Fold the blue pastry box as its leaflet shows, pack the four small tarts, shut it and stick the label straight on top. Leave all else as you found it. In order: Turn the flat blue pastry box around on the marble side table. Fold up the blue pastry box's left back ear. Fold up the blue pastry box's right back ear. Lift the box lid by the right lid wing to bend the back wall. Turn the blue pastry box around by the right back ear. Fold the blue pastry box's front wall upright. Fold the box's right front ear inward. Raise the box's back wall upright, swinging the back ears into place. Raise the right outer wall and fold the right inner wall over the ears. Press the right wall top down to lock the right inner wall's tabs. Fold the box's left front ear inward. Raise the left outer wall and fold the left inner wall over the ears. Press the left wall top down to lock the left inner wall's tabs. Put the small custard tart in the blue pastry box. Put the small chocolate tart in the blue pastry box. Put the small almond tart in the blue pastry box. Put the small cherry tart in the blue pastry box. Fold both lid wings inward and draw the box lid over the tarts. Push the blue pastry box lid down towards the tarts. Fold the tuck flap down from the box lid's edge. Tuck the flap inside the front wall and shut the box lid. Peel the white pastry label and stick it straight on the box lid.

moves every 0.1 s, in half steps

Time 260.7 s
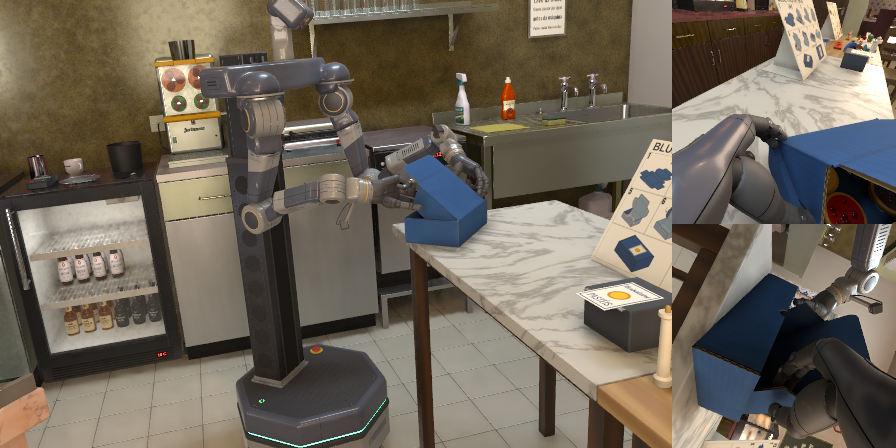C516 R548600635586527457546496589018t515530624i523563625m507564625r490541560l478540555e437609677 L586605676467574441417507555085t517504624i524403625m507405625r490460566l478461560e521609749

R492498502t500498500i501503500m499502500r500499505 Lt495495500
R465488515t500498500l501500504 Lt495494500
R446482526i500502500r500500502 Li498503501m499498501
R463488519r500500501 Lt494494501
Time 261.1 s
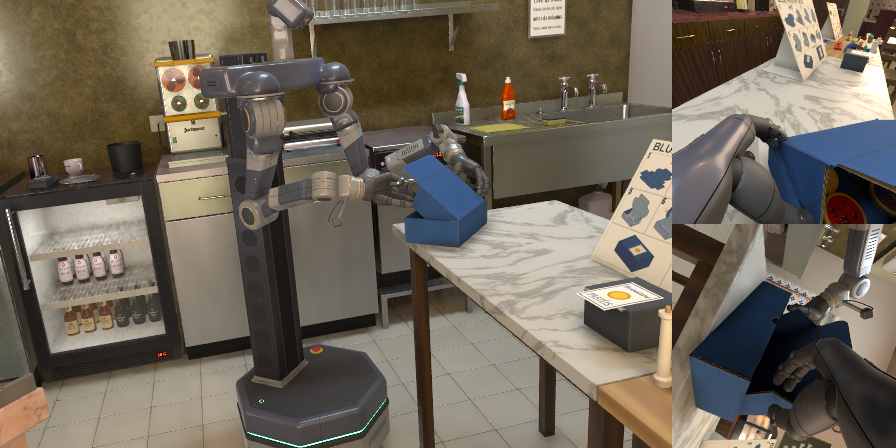C516 R541598638586527457546496589022t515528624i524566625m506566625r490540565l479539559e434607684 L586605676467574441417507555084t516503624i524403625m506404625r490460566l478461560e521609749

Re484496500 Lt494494501
Re482502480 Li498504501
Re484502479
R499500498t500497500i500502500m500502500e484502484 Lt496496500i499502500m500499500
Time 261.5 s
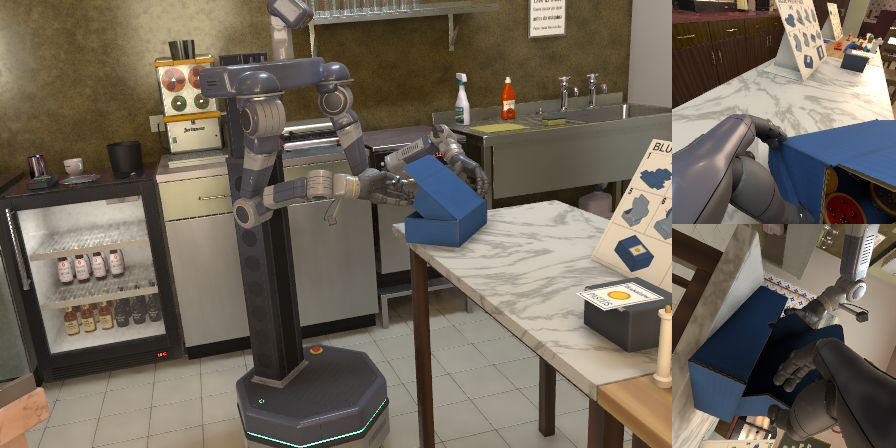C516 R540598639586527457546496589023t515528624i523566625m506566625r490540566l479539560e430606682 L586605676467574441417507555084t516503625i523403626m506405626r490460566l478461560e521609749

R479494503504502500500e471492502 Lt498493501i500503500m500502500r500500499l501500499
R449486504507506501500e461476532 Lt499492501m500503500r500500497l501500497
R431488484516514500500t500496500i500504500m500504500e470472549 Lt499491501i499504501m500504500
R431494452526522501500t500498500i500502500m500502500e493480545 Lr500500497l500500497
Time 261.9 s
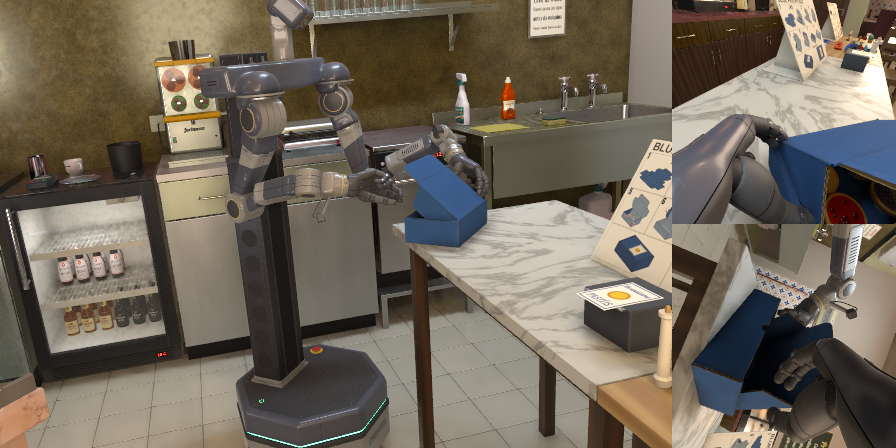C516 R530596638584530454550490586029t515525624i523569625m506569625r490540566l479539560e424602687 L586605676467574441417507555083t517502625i525404625m507405625r490460563l479461557e521609749

R472486435538530502500t500495500i500505500m500505500 L494514497t497493500r500500497
R527472434545536502500t500498500i500502500m500502500 Lt497496500i499503500m499502500l500499498
R558462437549538502500t500494500i500506500m500506500 Lt497499500r500499498
R566458437549540502500t500498500i500502500m500502500 Lt497500500i499502500r500499499
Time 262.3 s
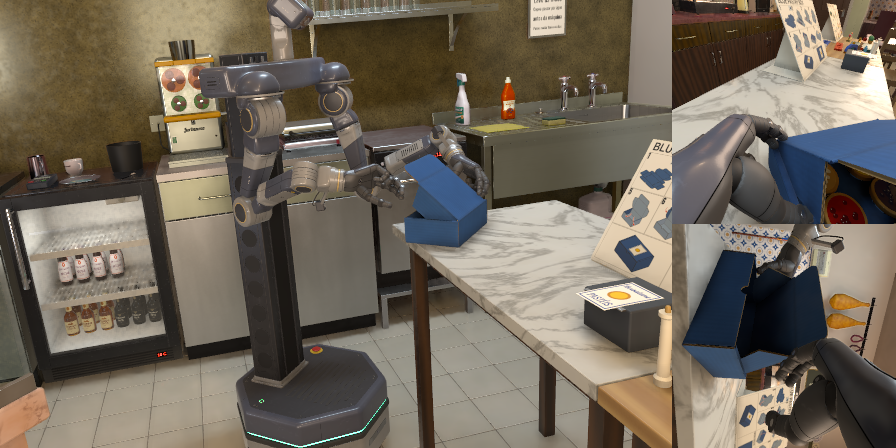C516 R532591624571548448570466563038t515520624i523573625m506573625r490540566l479539560e432607681 L586605676468574441417508555081t517500625i525403625m507406625r490460560l479460555e520609749

R562454455548538503500t500494500i500506500m500506500 Lm500500501r500499501l500500501
R558450481543536503500i500504500 Lt497500500
R556448501540534502500t501495500i500505500m500505500 Lr500500502l500500502
R555444515539534501500 Li499501501r500501502
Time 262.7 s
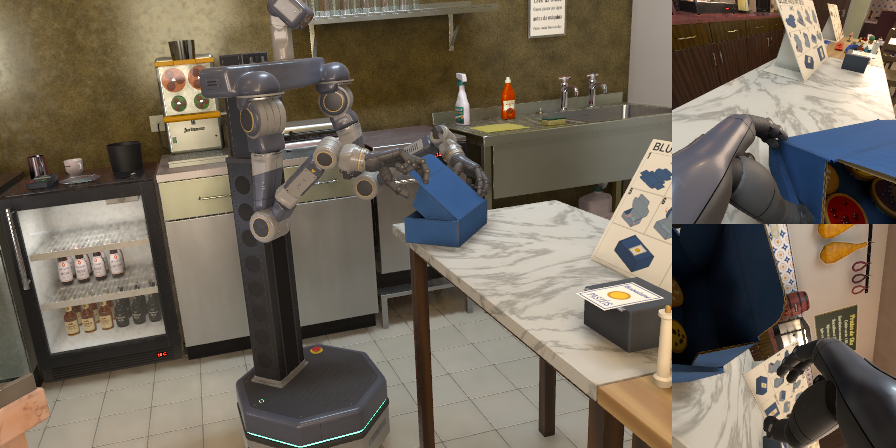C516 R545582618555567450584453528050t515515624i523579625m506579625r490540566l479539560e447612659 L586605676468574441417508555081t517501625i525403625m507406625r490459562l478460556e520609749

R556440526541534500500t500497500i500503500m500502500 Lt497501500l501501502
R559436531544536500500t500497500i500503500m500503500 Lr500500502
R560436537547538501500t500497500e646450445 Li499501500
R548452560539532501500t500493500i500506500m500507500e622452484
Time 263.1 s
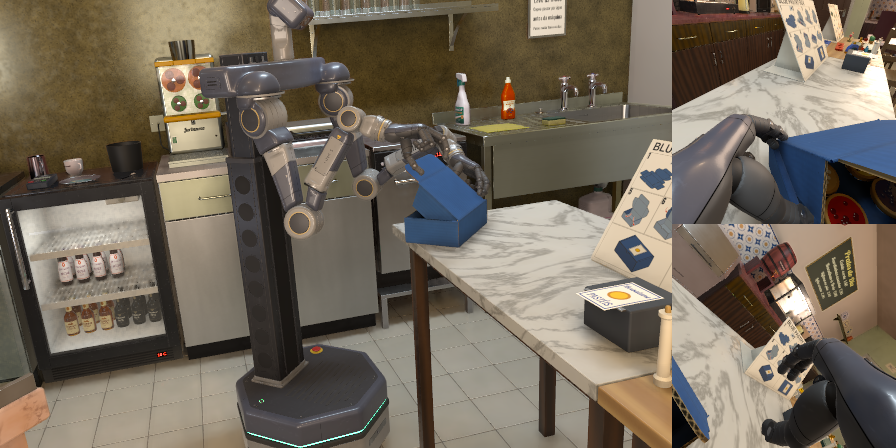C516 R557569625542582462586451488056t515511624i524583625m506583625r490540566l479539560e475605641 L586605676468574441416508554081t517501625i525403626m507406625r490459564l479461558e520609749

R534474584530524499500t500497500i500503500m500503500
R527488593525520500500t500491500i500509500m500509500
R528490594523518501500t500497500i500503500m500502500
R530490593523518501500t500490500i500509500m500509500 Ll500500501
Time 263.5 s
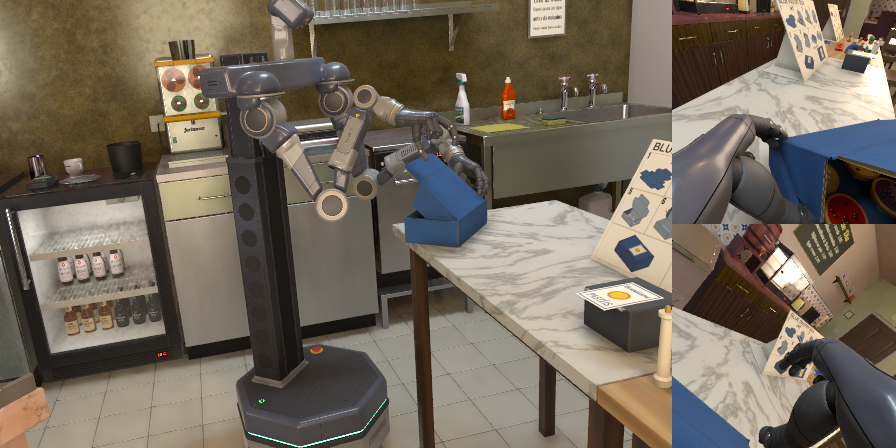C516 R565565646536589473583456464072t515504624i524590626m506590625r490540566l479539560e492597647 L586605676468574441416508554081t518501625i525402625m507406625r490459564l479461558e520609749

R528490590523518501500t500491500i500508500m500508500
R517494557514512501500t500493500
R504496519504504500500
hold
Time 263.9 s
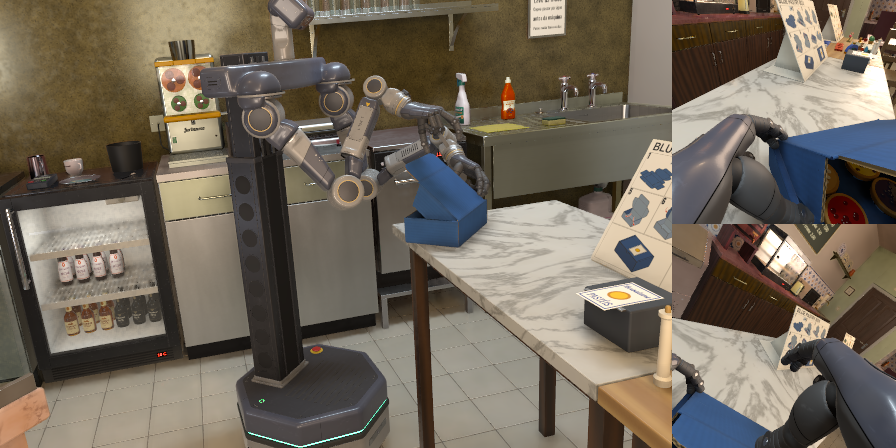C516 R569564659533592480579461452088t515495624i524598626m506598625r490540566l479539560e499592653 L586605676468574441417508555081t518501625i525402625m508406625r490459564l479461559e520609749

hold
hold
hold
hold
R498500497
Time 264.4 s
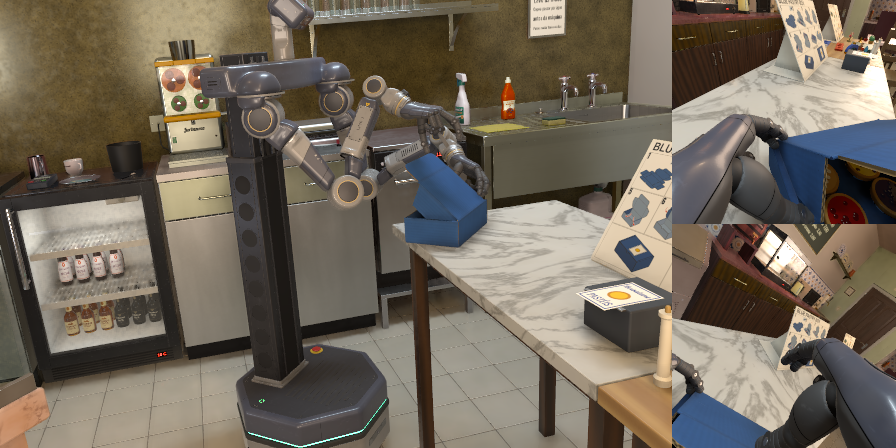C516 R569564659533592480579461453088t515495624i524599626m506598625r490540566l479539560e499592653 L586605676468574441417508555081t518501625i525402625m507406625r490459564l479461559e520609749

hold
R499500498
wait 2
R483520510499502498500
R466542522497502495500
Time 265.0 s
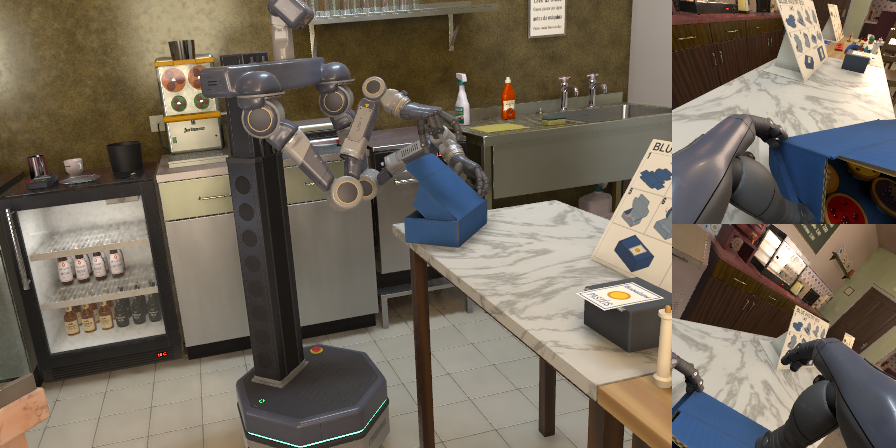C516 R567566659534592479578460452088t515495624i524599626m506598625r490540566l479539560e497594654 L586605676468574441417508555081t518501625i525402625m508406625r490459564l479461559e520609749

R462550526496502493500
R465552527496500493500
R469556527496500493500
R474560527495500491500t502496499 Lt497500500
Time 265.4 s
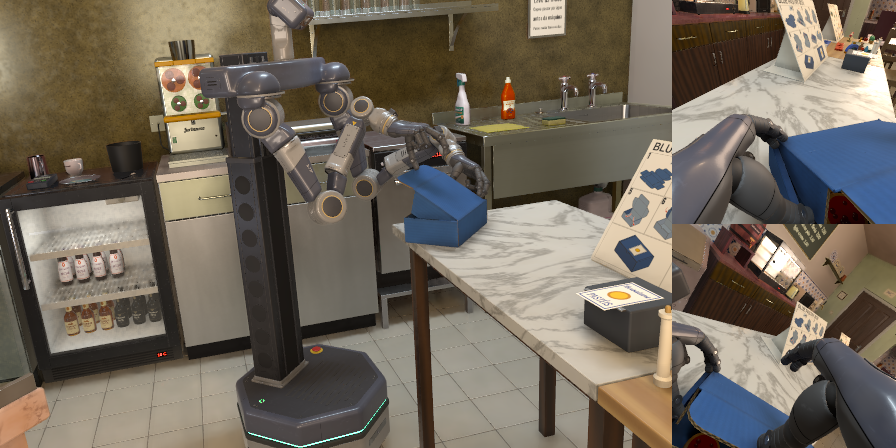C516 R560577665539589476576455453086t514498625i524599626m506598625r490540566l479539560e484603655 L586605676468574441417508554081t518501625i524403625m508405625r490459564l479461559e520609749

R477562525495500491500t502496500 Lm498500501
R480564521495500491500 Ll500500499
R487564517495500491500t503496499 Lt497499500i500501500
R490564515495500491500t503496499 Lt497498500i500502500m498501501r500500499
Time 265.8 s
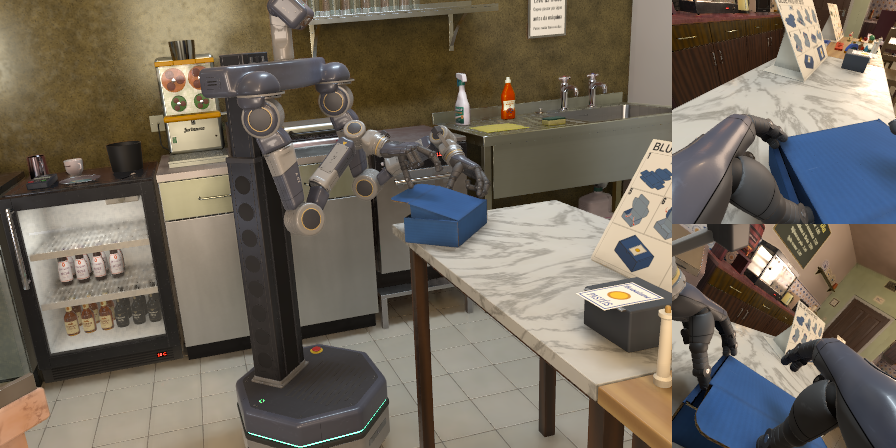C516 R556590670545585473572448455087t514496625i524599626m506598625r490540566l479539560e468610655 L586605676468574441417508555081t518501625i524404625m508405625r490459564l479461558e520609749

R494556510495500491500t503496499 Lt497497500r500500498l500499498
R499550505494500494500
R503544501494500494500t503495499 Lt498499500
R506540494495502491500 Lm498501501
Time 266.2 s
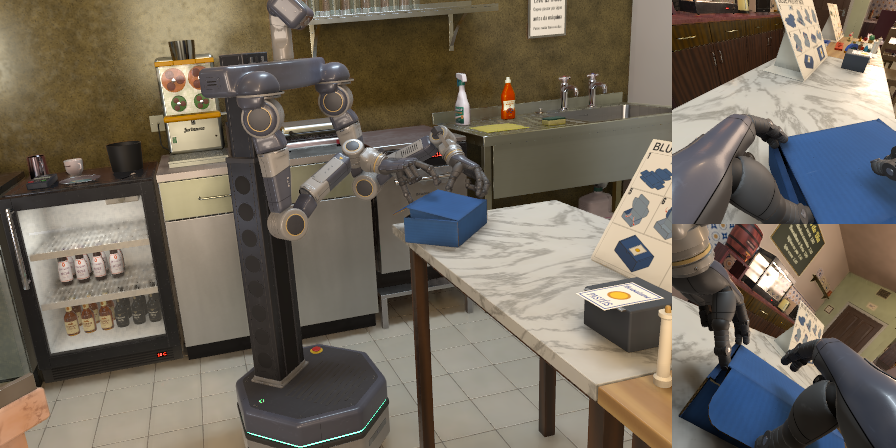C516 R556600671549581470570442458088t515495624i524599626m506598625r490540566l479539560e457612656 L586605676468574441417508555080t518501625i524406625m508405625r490459562l478460556e520609749

R514534488495502491500t502496499 Lm498500501l501500501
R517528486496500493500 Lt497500500i500499500r500500501
R512518489497500495500
R503506494499500498500t502495499
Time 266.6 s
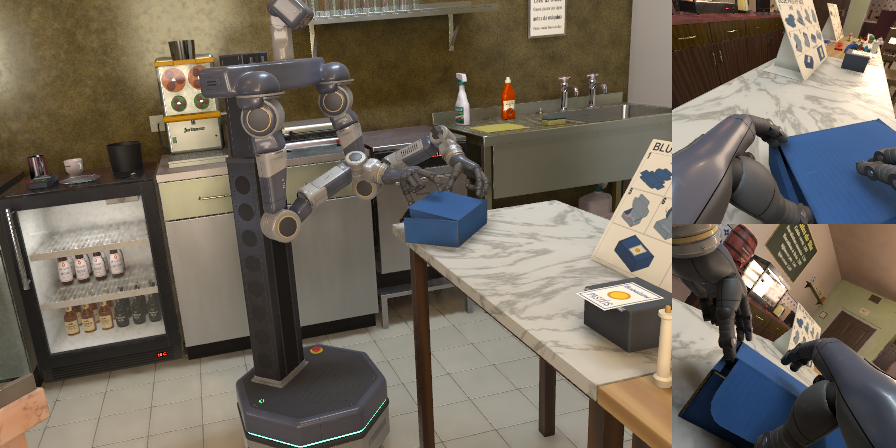C516 R558605669553578467566437459088t516495624i524599626m506598625r490540566l479539560e452612656 L586605676468574441417508555081t518501625i524405626m508405625r490459563l479460557e520609749

R495476499503502505500t501495499 Lr500500501l500501501
R488448500506502510500
R493428495507500512500
R501420486507500512500t499502501 L496510498
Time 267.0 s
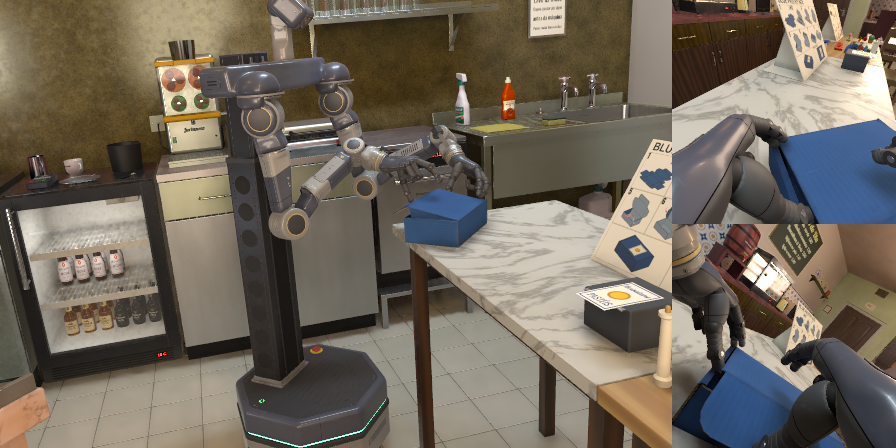C516 R556595669548583470570444456093t517490623i524598626m506598625r490540566l479539560e461611655 L586605676468574441417508555081t518501625i524405626m508405625r490459564l479461558e520609749

R509418483507500512500t498504501 L497502499
R514424480507500512500m500501500 L500492500
R511450491511500515500e585466495 L503482501501504502500
R504478507515500522500i500501500m500502500 L505478501501504502500
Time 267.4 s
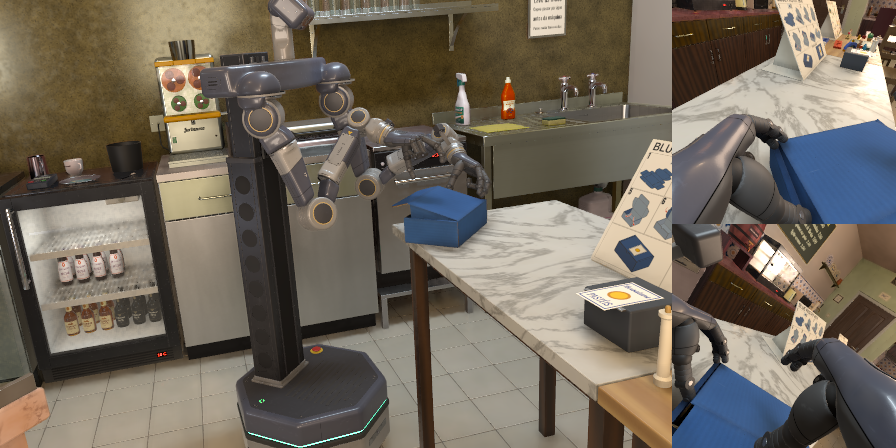C516 R559581666539589476576454453090t515494624i524598626m506599625r490540566l479539560e480605655 L586604676466574442418506556081t515501625i524405626m506405626r490459564l479461558e522608749

R499498514515500526500m500501500 L515482494510506510500t500501500i500499500m500499500r500500501l500500501
R499508519516500528500t500499500i500502500m500501500 L523488484518508520500t500504500i500497500m500497500
R501512518519500529500i500501500 L526496481521510520500t500507500i500494500m500494500r500500502l500500501
R501512518519500529500i500501500m500501500 L522504483519508517500
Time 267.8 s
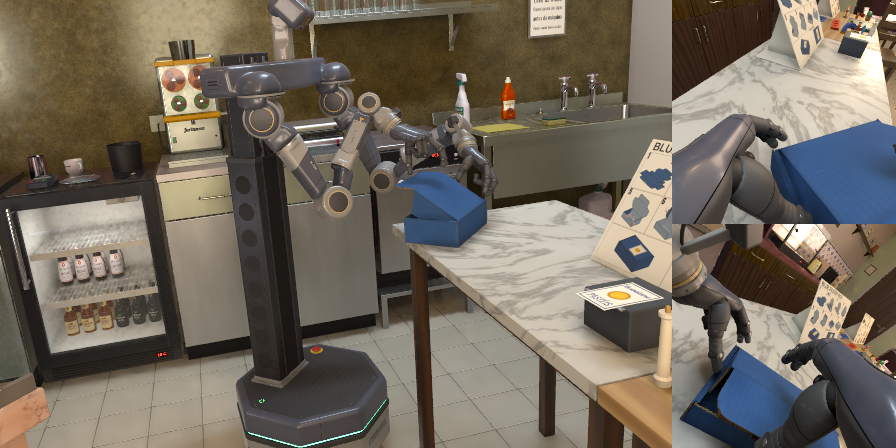C516 R559582671519597488583477449092t515493624i524601626m506600625r490540566l479539560e491599657 L591601674454575453421490561089t515505625i524401626m506401626r490459565l479461559e536602745

R499510519518500527500m500501500e523482540 L507516489510504510500
R498508517516500523500t500499500i500501500m500502500e508490578 L493526495
R497512518514500520500m500501500e496494583 L490522499
R496518516509500516500e493494557 L494508501
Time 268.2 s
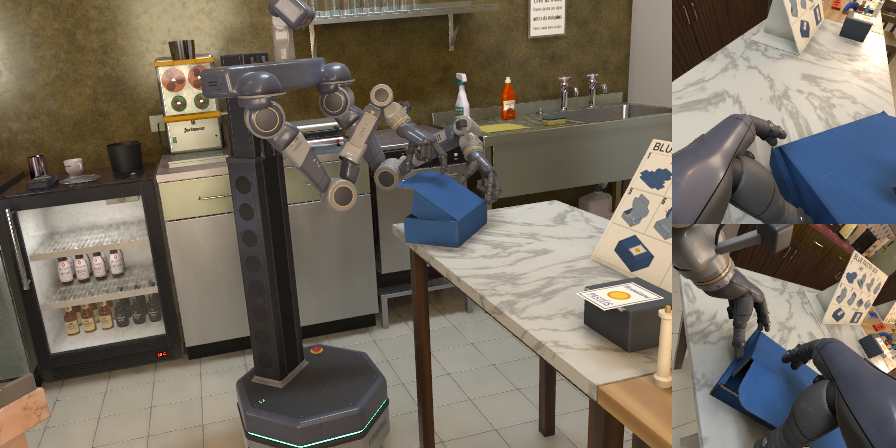C516 R558585675500600501585500448095t515492624i524602625m506601625r490540566l479539560e494596671 L591606672450575457423483562094t515508624i524398625m506399626r490459566l479461559e538601744

R494522510498500501500e476510523
R493526504488502484500 L499500498
R492520502489500481500
hold
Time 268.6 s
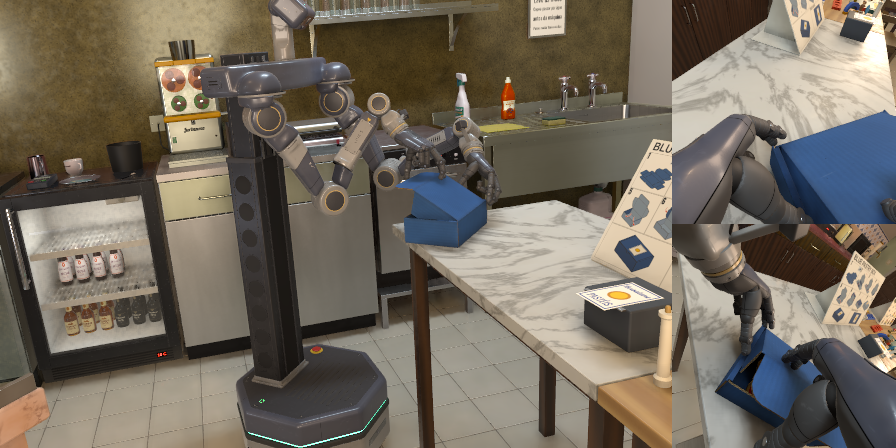C516 R558590677506600496585493448095t515492624i524602625m506601625r490540566l479539560e487600673 L591606672450575457423484562094t515508624i524398625m506399626r490459566l479461559e537601745

hold
hold
Ri500499500
hold
R496500500 L496498500
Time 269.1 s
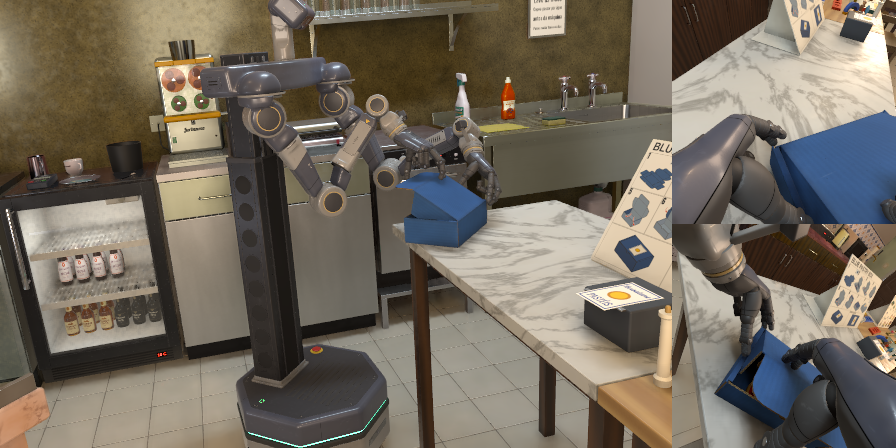C516 R558590677507600496585492448095t515492624i524602625m506602625r490540566l479539560e486601673 L591606672450575457423484562094t515508624i524398625m506399626r490459566l479461559e537601745

L496496500
hold
L497498499
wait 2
R503502494 L494502497
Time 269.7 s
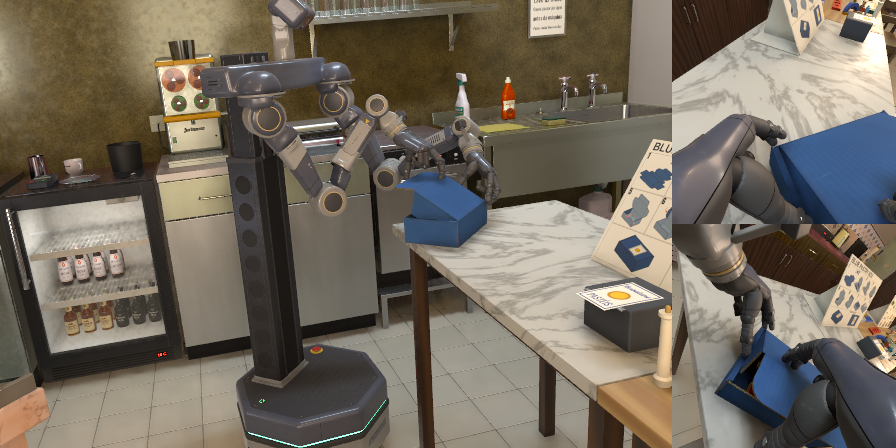C516 R557590677507600496585492448095t515492624i524602625m506602625r490540566l479539560e486601673 L591606672450575457423484562094t515508624i524398625m506399626r490459566l479461559e537601745

R514508488499502498500m500500501 L488508495500502500500
R512508489 L488512495
R503502494 L494514497
Rm500500499 L496514498
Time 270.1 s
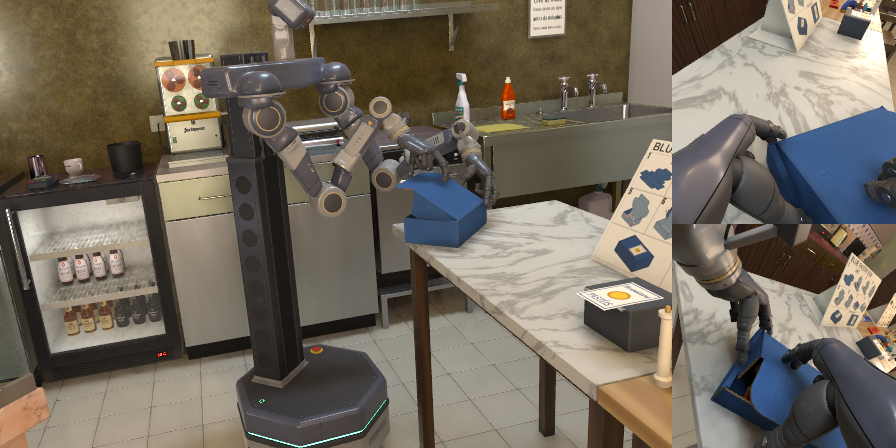C516 R560591675507600495584491447095t515492624i524601625m506602626r490540566l479539560e486601672 L590608672449575458424484562094t515508624i524398625m506399626r490459566l479461559e536602745

L496514498
R504500495502500503500 L495514499
R515502489507500508500
R518504487503500501500 L494508497t496496501
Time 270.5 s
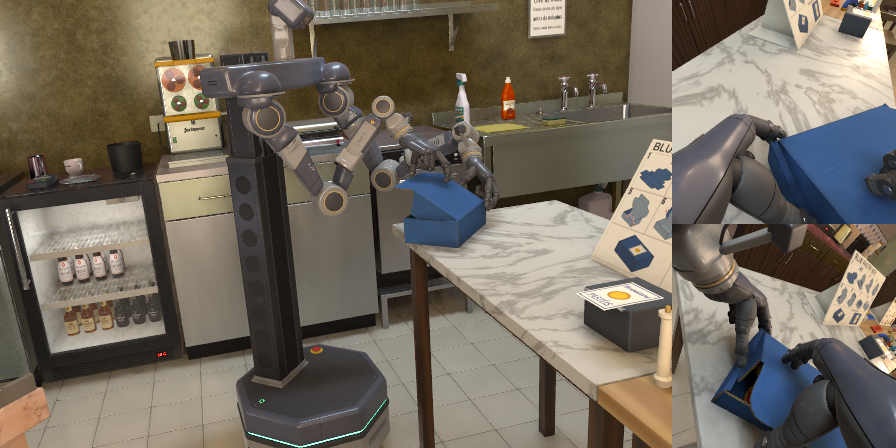C516 R561591674504600497585495447095t515492624i524601625m506602625r490540566l479539560e488600672 L590610672449575458424483562096t519511623i524398625m506399626r490459566l479461559e536602745

R517504486492500486500 Lt495496501
R515508487485500478500 Lt494495502
R514516488484500477500t500504501 Lt493494501
R515522487488500479500t500506502
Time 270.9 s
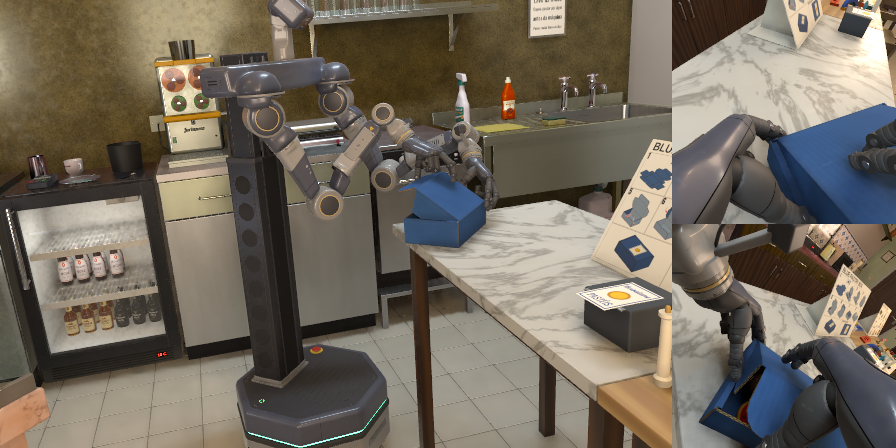C516 R565593672517598489583480448096t515487623i524601625m506602625r490540566l479539560e483603669 L590609672449575458424483562096t518510624i524398625m506399626r490459566l479461559e536602745

R517524486492500486500t500508502 Lt492495501
R519522485496500493500t500509503 Lt492494501
R523522484t501511503r500500501 Lt492494501
R529524481504502502500t501513504 Lt491494501i500504501m501502500
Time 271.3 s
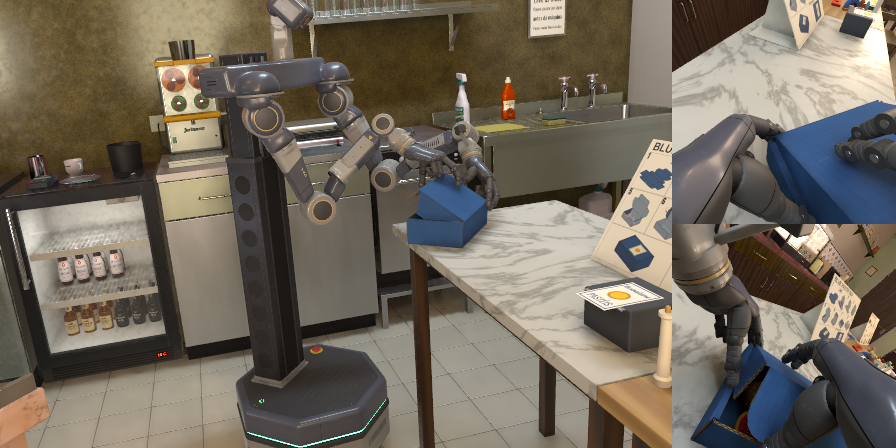C516 R569597669523596485582472450096t513483621i524601625m506602625r490540563l479539560e479605668 L590609671449575457423483562096t518508624i523393624m505395625r490459566l479461559e536601744

R532524479508502509500t502516505 Li500507502m501504500
R527522482508500509500t504520506 Lt491497500m502503501
R518518487t505526508r499500505 Lt495497500m501505501r500500499
Rt506530509 Lt496493501i501513504m501508502r500500497l500499498
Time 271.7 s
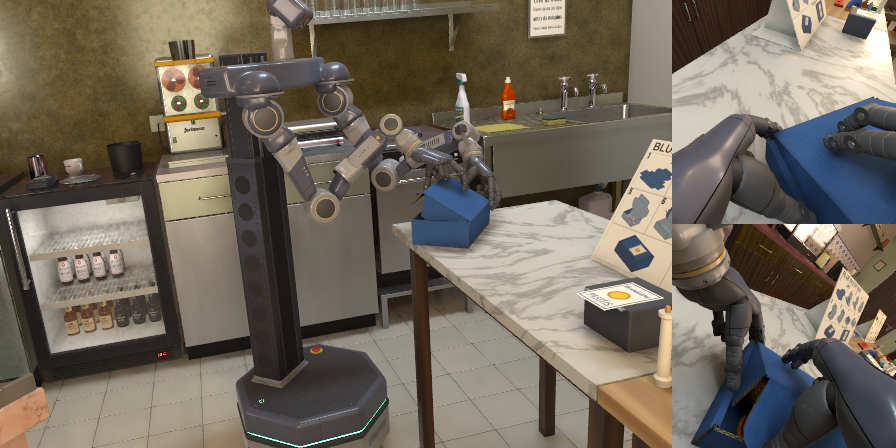C516 R572599667519597487583477449096t512481620i524601625m506602625r490540560l479539560e482604667 L591609671450575457422483561096t519505625i523390623m505392624r490459566l479461559e536601744

Rt506530508r500500507 Lt496487502i501515505m501511502l501500497
Rt505527506r500500508 Lt496489502i500513504m501510502r500500497l501499497
Rr500501507 Lt495491502m501506501r500500497l501499498
Rt503512501 Ll500500498
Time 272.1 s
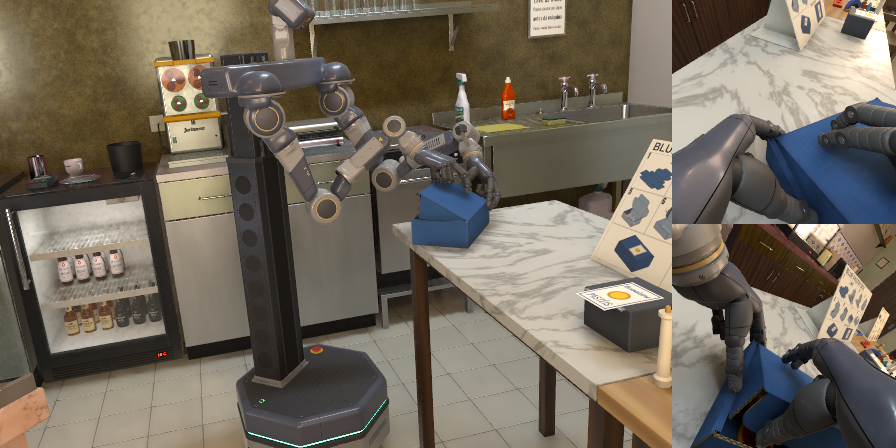C516 R574601667518598488583478449084t516502627i524601625m506602625r490540567l479539560e482604667 L591609671449575457423483561092t521504626i523397625m506397626r491459562l479460556e536602745

Rt502507501 Lt495492501r499500497l500500498
Rt501504500 Ll500500498
Rt500499500i500498500m500497501r500500501 Lr500499497l500499498
R497502495504494502500t499496499r500500498 Lt494493501i500506502m500503500r500499497l500499498
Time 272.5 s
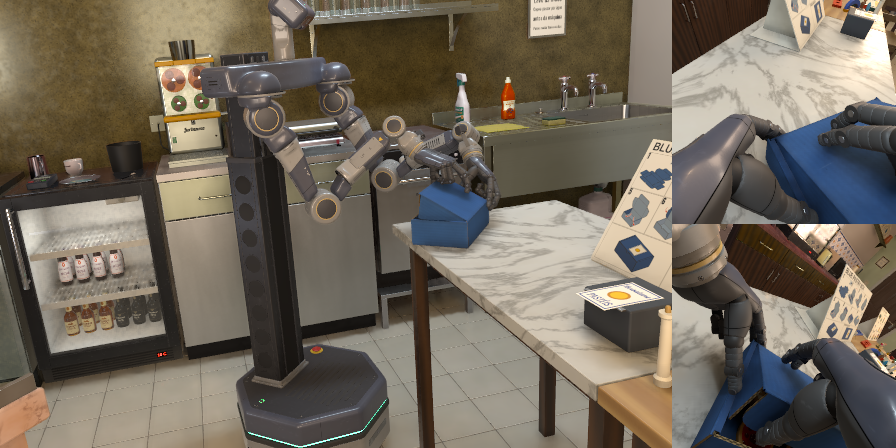C516 R574600667518598488583478449084t516502626i524600625m506601625r490541569l479539560e482604667 L591609671449575457423483562092t521504625i523397625m506397626r490459559l479460553e536602745

R496506493508486509500t499503500i500495501m500494500r500500497l500500498 Lt494495501l500499498
R496508493506488510500t499512501i499493502m500492500r500500497l500500497 Lt494496501i500505502m500502501r500499499
R497508495t498517502i499492502m500492500r500500497 Lt494495501
R495508496502498503500t497507501i500497501m500497501r500500497l501500497 Lt494491502i500507502m501504501r500499499
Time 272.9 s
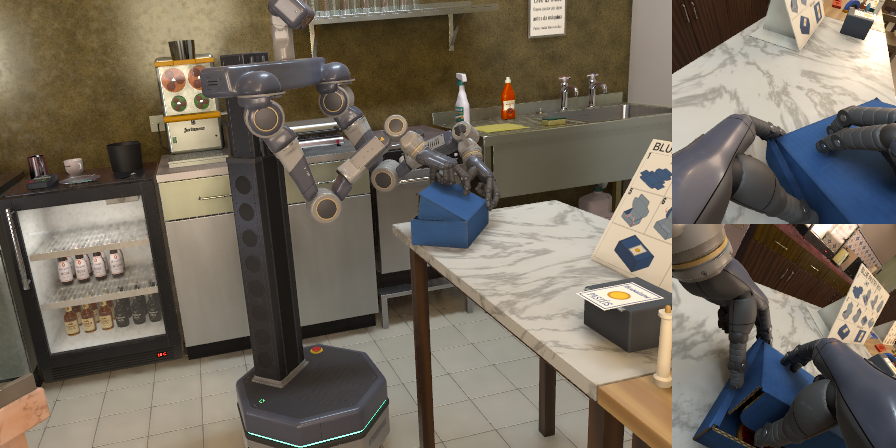C516 R573601666514599493587484454078t518503627i523596627m506596625r490541566l479540557e483603666 L590609671450575457423484561093t521505625i523397625m506397626r490458557l478459551e536602745

R494510497504500507500t497498499i500498500m500498500r500500497 Lt495485502i500510502m501507500
R495512499505500509500r500500497l500501498 Lt495482502i500511502m500509500
Rr500500497 Lt495487502i500509502m500506500
R496510498t498505501i500499500m500498501r500501498
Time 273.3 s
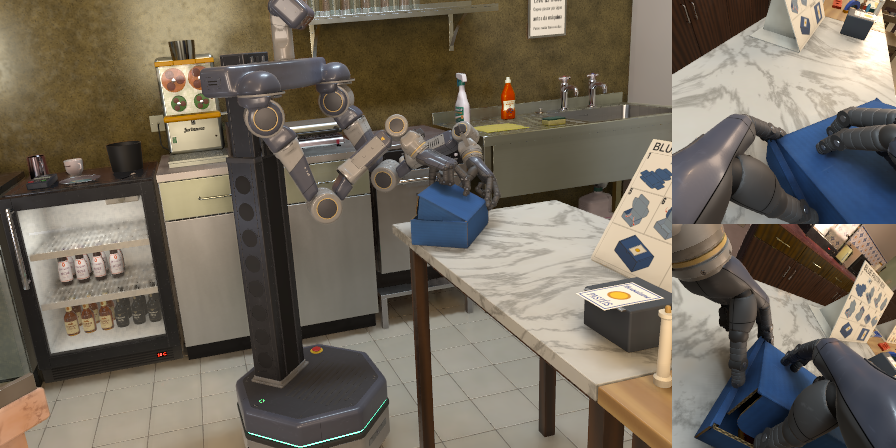C516 R573601666513599494588486454086t517496625i523597626m506597625r490541562l479540555e484603667 L590609671450575457423484561090t521504626i524398625m506399626r490458556l478459551e536602745

Lt494491501i499506501m500503500
Lt494496501i500504501m501500500r500500501l501500501
R495512499499500503500m500498501l500499501 Lr500500502l501501502
R495516499497500499500 Li500504501r500501503
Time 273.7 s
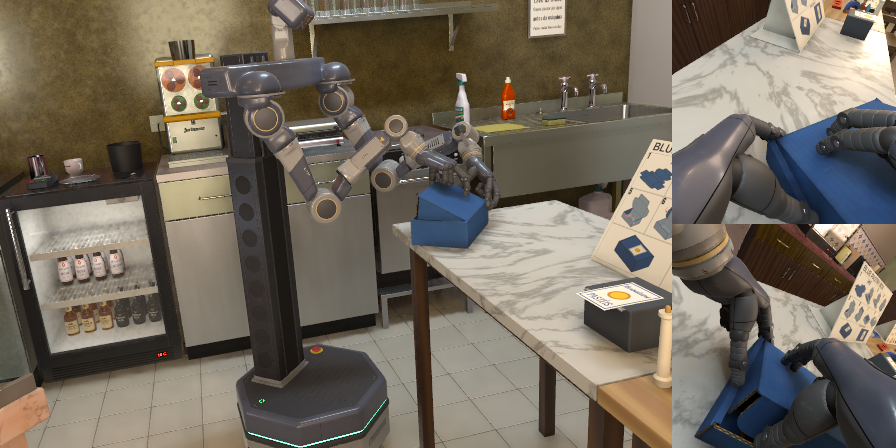C516 R573602666514599493588485455086t517497625i523598626m506598625r490541561l478540555e483603666 L590609671450575456423484561093t521506625i524398625m506398626r490458558l479459553e536602745

R494518501498498497500 Lm500501500
R494518501497498495500 Ll500500501
R497516502
Ll500500501
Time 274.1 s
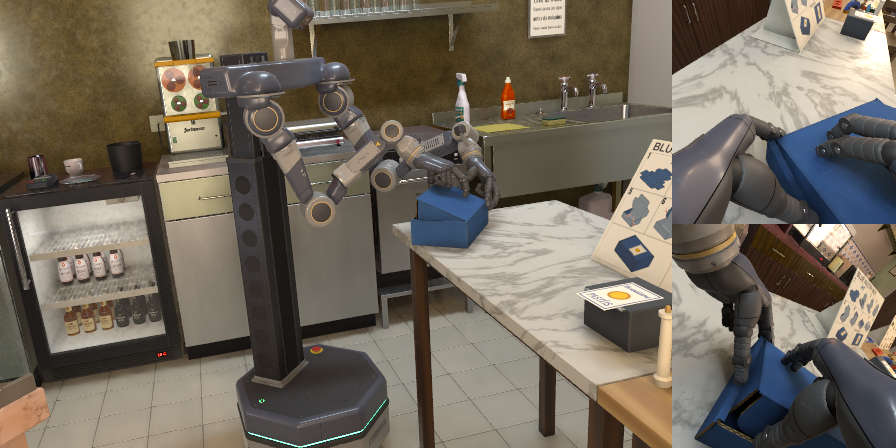C516 R573603667519598491587479455086t516497626i523598626m505598625r490541561l478540555e479605666 L590609671450575456423484561093t521505625i524397625m506398626r490459559l479460554e536602745

hold
Lr500500501
R497510499
R496508500506500510500
R494504501511500519500
R494502501512498525500t500505500r500500501
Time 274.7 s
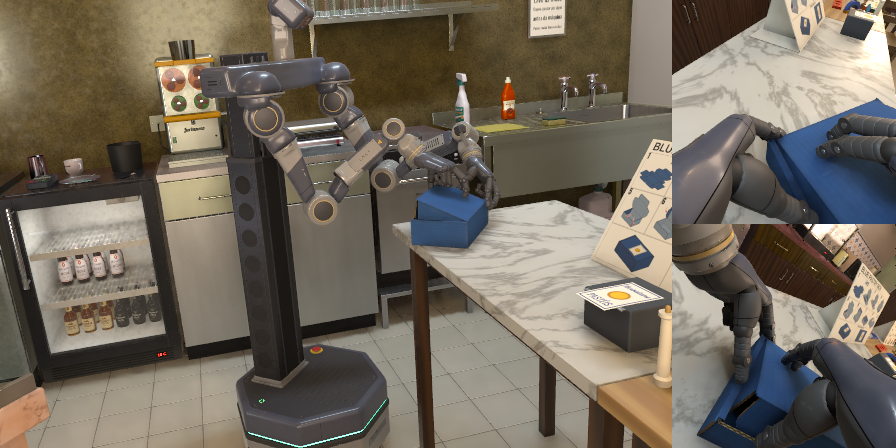C516 R572603667514599494588485455086t516498626i523599626m506600625r490541561l478540555e482604666 L590609671450575456423484561093t521505625i524398625m506398626r490459560l478460554e536602745

R492502502513498527500m501495501
R492506502510500522500t499504501i500496501r499500500
Rt499505501i500495501m500493501r500500499l501501499
R493508504t499506501i500494501m500492501r500500498l501501498
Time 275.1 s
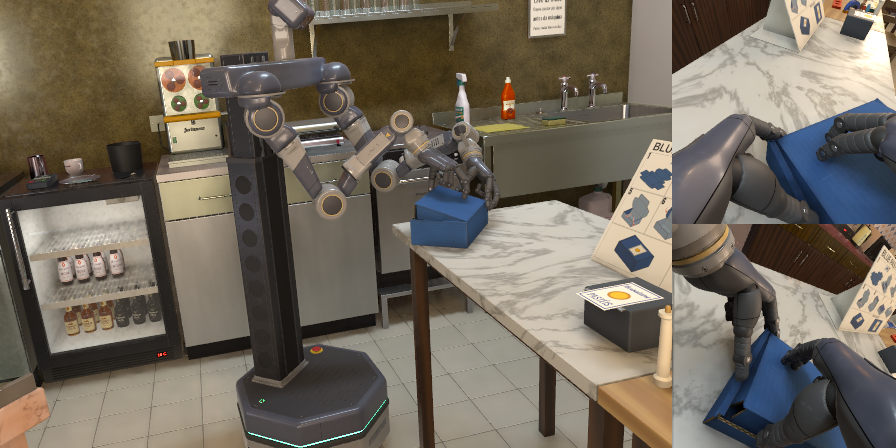C516 R571602667502600499589497454084t515501626i523599626m506601625r490541561l478540555e487601667 L590609671450575456423484561093t521506625i524398625m506398625r490459560l478460554e535602745

R493508504503498505500t500507500i500494501r500501497
Rt500508500i500493501m500491500
Rt500509500m501490500l500500499
R494508501507500512500t500510501i500493501m501489501r500500499l500501499
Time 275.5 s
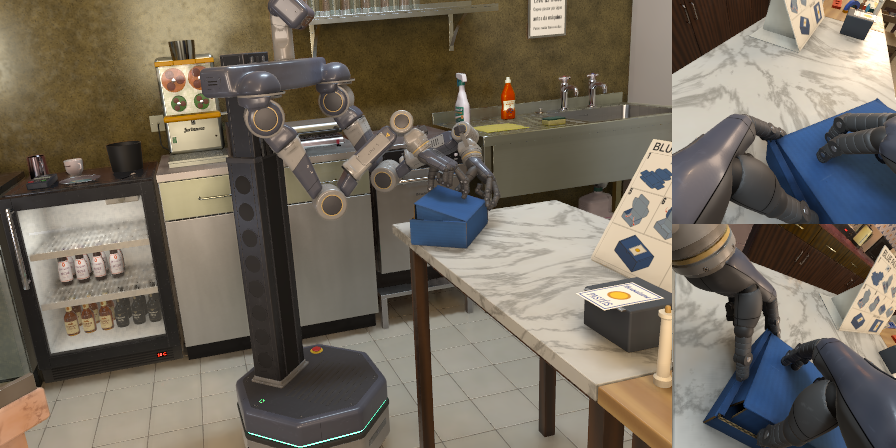C516 R571602667502600499589498454082t515502626i523598626m506601625r490542559l479541553e487601667 L590609671450575457423484561093t521506625i524398626m506398626r490459560l478460554e535602745

R494510501511500524500i500492501r500501498l500501499
R495512503512498525500t500507500i500494501m500491501r500501498l500501499
R495516503511498524500t500505500r500501498l500500499
R494518501511500524500t500504500i500495501m500492502l500500499
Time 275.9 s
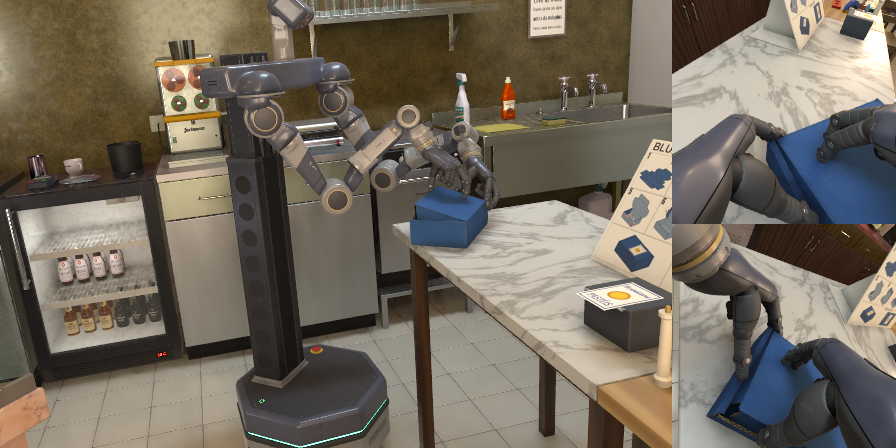C516 R571601667492600504589509455082t515502626i523598626m506601624r490543557l478542552e493597668 L590609671450575457423484561093t521506625i524398626m506398626r490459560l478460554e535602745

R496518500512500525500t500502500i500496500
Rt500501500i500497500m501494501
R494512501507498512500t500492499i500503500m501499501r500498503l501499503
Rr500497509l501498508
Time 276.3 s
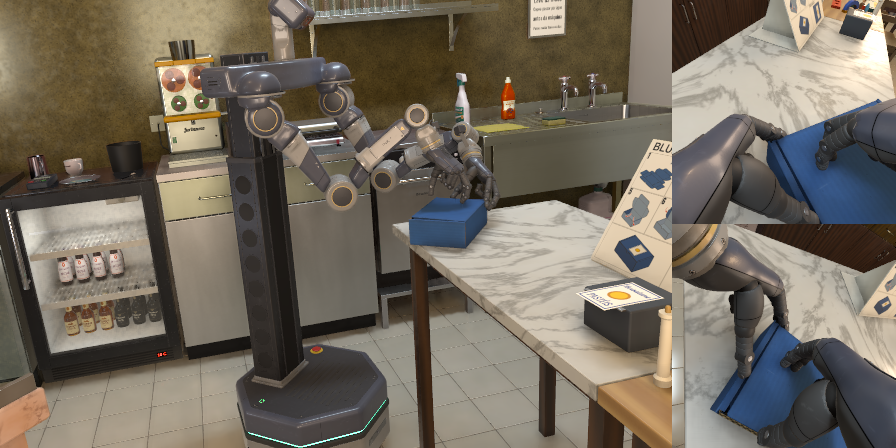C516 R571603667483598508587519455080t515501625i523595626m506598625r490542557l478541552e496595668 L590609671450575457423484562093t521507625i524399626m506399626r490459560l478460554e535602745

Rl501498507
Rt500499500m501497501r500499506l500499505
R498506501501500502500t500502500r500500502
R502504499499500498500t500510502i500496501m500494501r500501499l500500499
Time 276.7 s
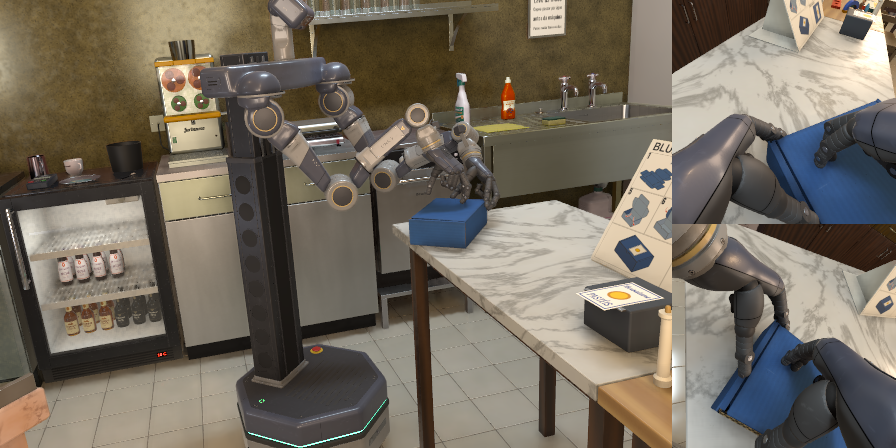C516 R571603667483598509587519455087t515497625i523598626m506598625r490540566l478539559e496595668 L590609671450575457423484562093t521507625i524399626m506399626r490459560l478460554e535602745

R505502497498500497500t500516501i500493501m500492500r500500497l501500497 Lr500500499
R507502496499500494500t500518501i500491501m500490500r500500497
R504502495496500489500t500512500r500500497l501501497
R501502497493500483500t500488498i500502498m501504500r500500499l500500499
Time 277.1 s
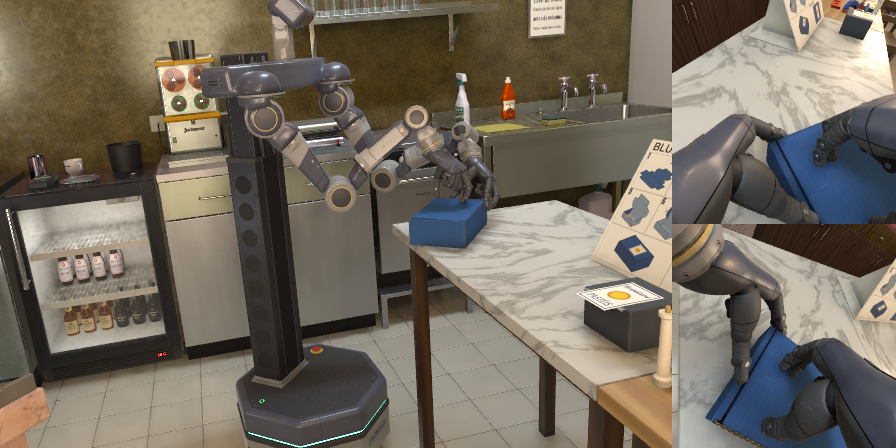C516 R573603666489599506588513455058t515515626i523589627m506588625r490540562l479539556e494596667 L590609671450575457423484562093t521507625i524399626m506399626r490459560l478460554e535602745

R500504500491500480500r500500502l500500502
R497508499489500481500r500500502l500499503
R496508500491500484500m500502500r500500502
R497506499494500490500r500500502l500500502
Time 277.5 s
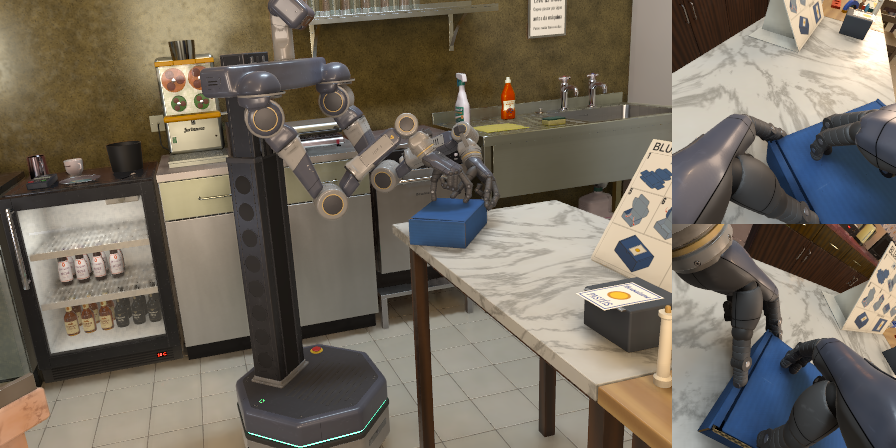C516 R574605666502600499589497454079t515500624i523594625m507594625r490540564l479539558e488601667 L590609671450575457423484562093t521507625i524399626m506399626r490459560l478460554e535602745

R497506499496500493500
R497506499498500492500
R496506500497500495500t500501500
hold
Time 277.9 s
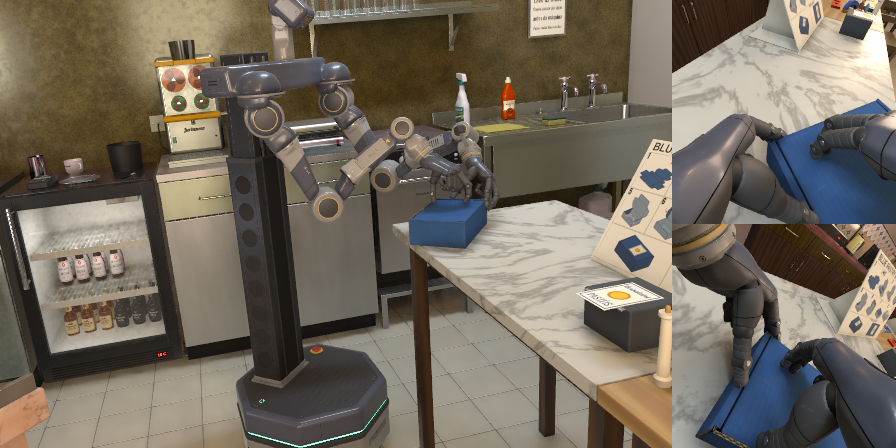C516 R574605666507600496589492455080t515499624i523594625m507594625r490540566l479539560e485603666 L590609671450575457423484562093t521507625i524399626m506399626r490459560l478460554e535602745

hold
R496494500t500501500
R492488502
R490484503
